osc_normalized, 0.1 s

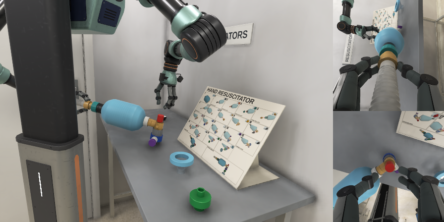R 235 -281 193, -3 15 -99, -49 -86 -12, 41, tips 0 -29 145, 12 28 147, -12 29 147. L 193 102 153, 23 -96 -16, -14 13 -98, 31, tips 0 24 144, 12 -25 146, -12 -24 145. Base. Camera -619 -571 396, 92 29 -25, 31 -95 4

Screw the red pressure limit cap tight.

[0.000, 0.000, 0.000, 0.000, 0.000, 0.000, 0.35, 0.000, 0.000, 0.000, 0.000, 0.000, 0.000, 0.000, 0.000, 0.000, -0.004, 0.014, -0.002, 0.001, -0.001, -0.017, 0.73, 0.000, 0.000, 0.000, 0.000, 0.000, 0.000, 0.000, 0.000, 0.000, 0.015, -0.030, 0.017]
